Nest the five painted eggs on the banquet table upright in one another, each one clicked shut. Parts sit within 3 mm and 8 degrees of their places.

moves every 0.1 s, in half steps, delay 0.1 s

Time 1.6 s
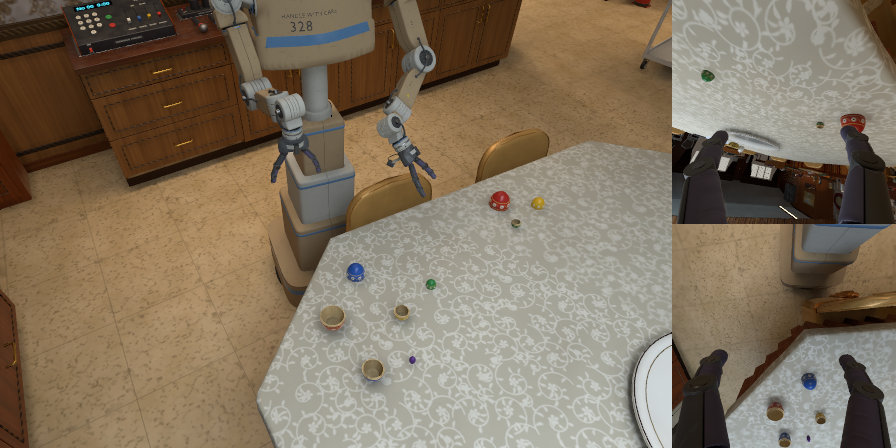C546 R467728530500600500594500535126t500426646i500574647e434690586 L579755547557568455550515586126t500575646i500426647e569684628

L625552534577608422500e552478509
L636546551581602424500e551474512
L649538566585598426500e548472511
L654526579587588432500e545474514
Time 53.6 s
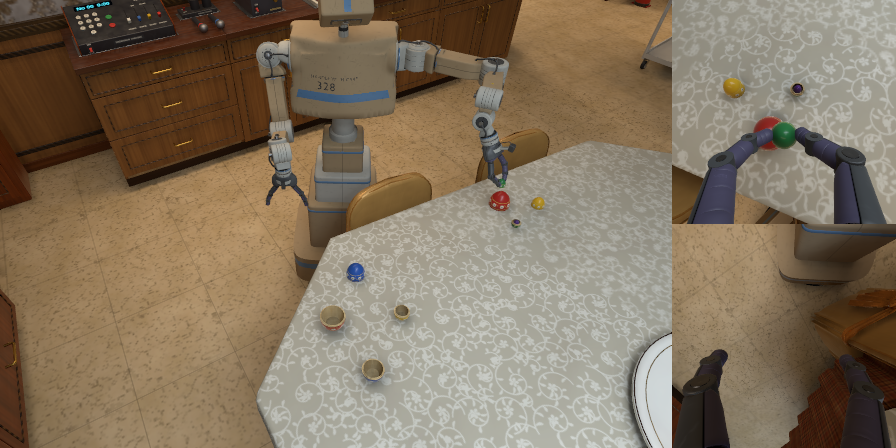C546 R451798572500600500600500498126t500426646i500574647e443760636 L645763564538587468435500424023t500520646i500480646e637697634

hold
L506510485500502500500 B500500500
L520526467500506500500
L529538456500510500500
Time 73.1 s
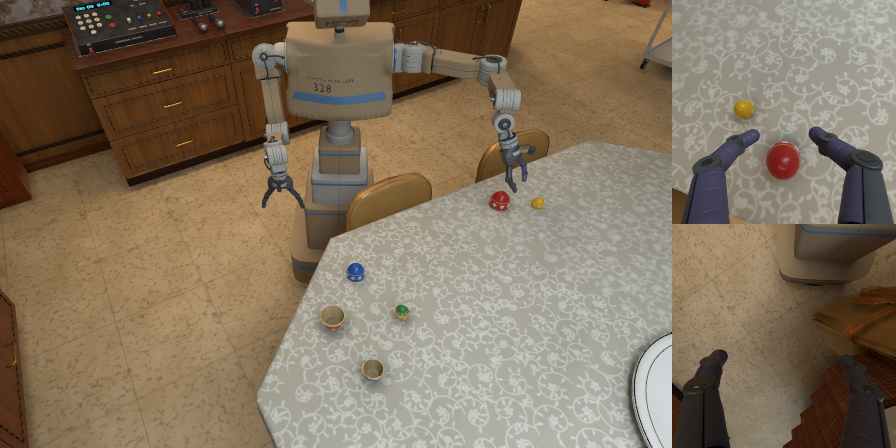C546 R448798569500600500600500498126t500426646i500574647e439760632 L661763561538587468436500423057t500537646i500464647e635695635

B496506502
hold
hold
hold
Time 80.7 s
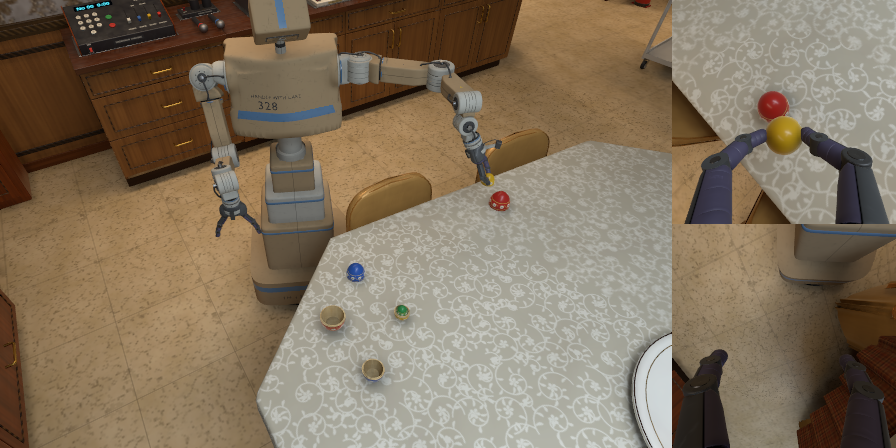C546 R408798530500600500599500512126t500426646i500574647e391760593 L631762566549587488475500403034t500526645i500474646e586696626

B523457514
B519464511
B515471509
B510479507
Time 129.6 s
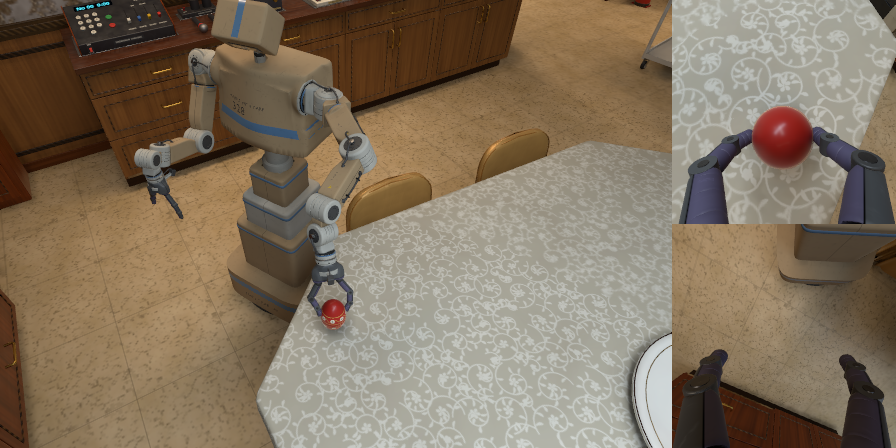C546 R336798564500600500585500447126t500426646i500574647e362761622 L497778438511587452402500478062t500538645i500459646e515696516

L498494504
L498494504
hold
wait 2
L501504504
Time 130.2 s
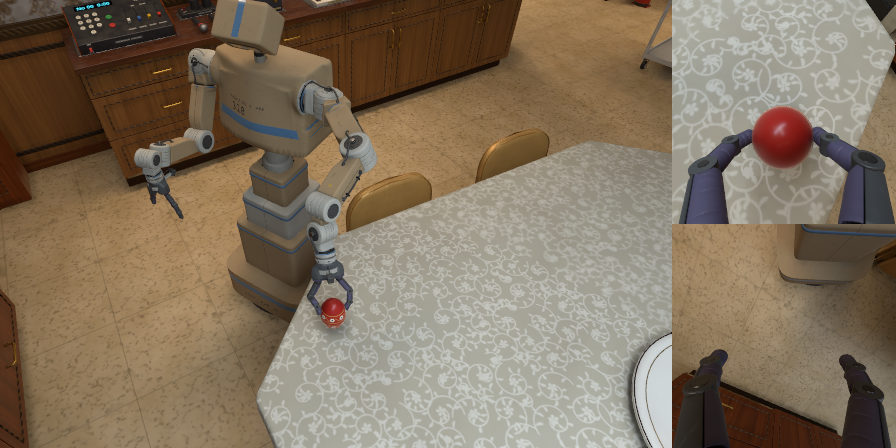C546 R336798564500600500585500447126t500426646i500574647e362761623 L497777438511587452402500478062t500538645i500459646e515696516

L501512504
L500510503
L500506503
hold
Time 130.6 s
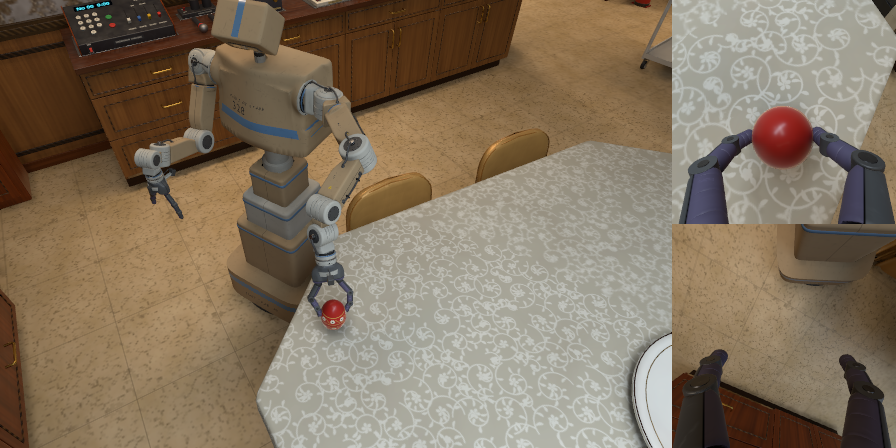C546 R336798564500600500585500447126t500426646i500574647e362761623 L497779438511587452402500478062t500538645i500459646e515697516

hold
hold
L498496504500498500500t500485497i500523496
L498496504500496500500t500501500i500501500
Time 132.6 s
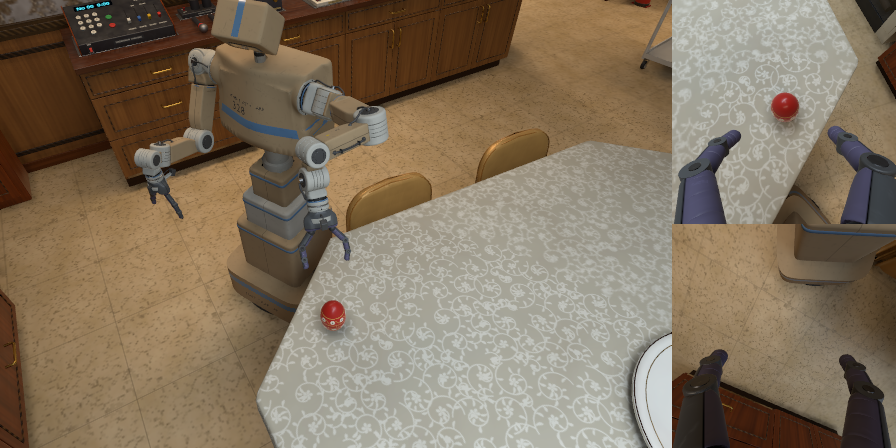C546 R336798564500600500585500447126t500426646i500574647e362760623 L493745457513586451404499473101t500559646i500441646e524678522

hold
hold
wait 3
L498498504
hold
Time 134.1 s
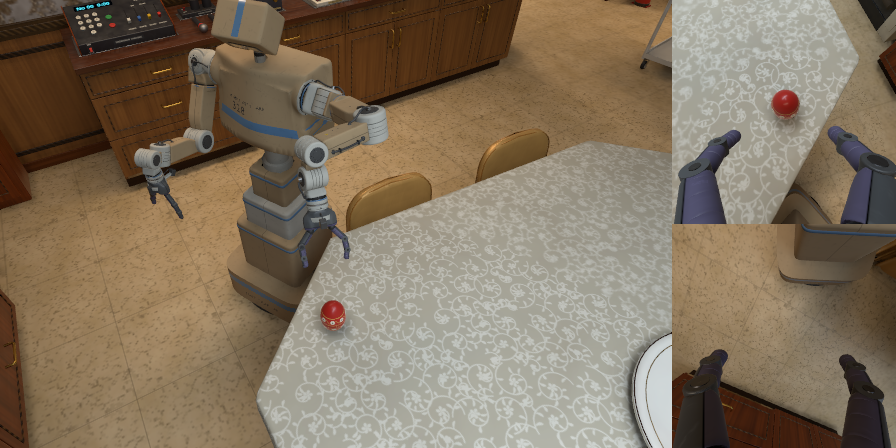C546 R336798564500600500585500447126t500426646i500574647e362760623 L492745458513587452404500473101t500559646i500441646e524677523

done
